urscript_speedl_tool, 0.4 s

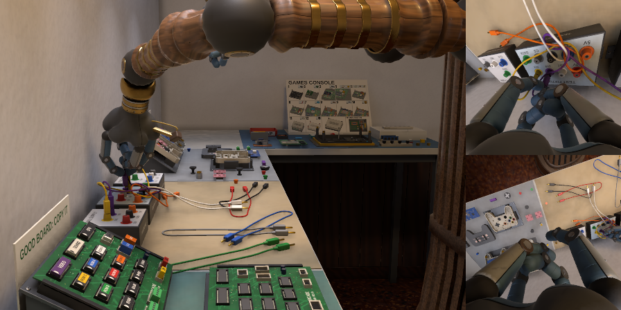R -41 14 1672, 7 99 -12, -87 0 -49, 0, tips 0 20 150, 20 0 179, 0 -23 108, -19 0 179. L -264 277 1287, -22 90 36, 47 43 -77, 0, tips 0 -20 151, 10 -2 174, 0 24 107, -10 -2 174. Base. Camera 383, 0 18 98, 100 0 0

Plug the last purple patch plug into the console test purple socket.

speedl(in_tool([0.002, -0.001, -0.001, 0.00, 0.00, 0.00]), a=5) # right
rq_move(255) # right
set_thumb([0.000, -0.001, -0.005]) # right
set_index([0.000, 0.000, 0.000]) # right
set_middle([0.000, 0.000, 0.000]) # right
set_ring([0.000, 0.000, 0.000]) # right
speedl(in_tool([0.001, 0.034, 0.054, 0.00, 0.00, 0.00]), a=5) # left
rq_move(255) # left
set_thumb([0.000, 0.000, 0.000]) # left
set_index([0.000, 0.000, 0.000]) # left
set_middle([0.000, 0.000, 0.000]) # left
set_ring([0.000, 0.000, 0.000]) # left
set_base([0.000, 0.000, 0.000])
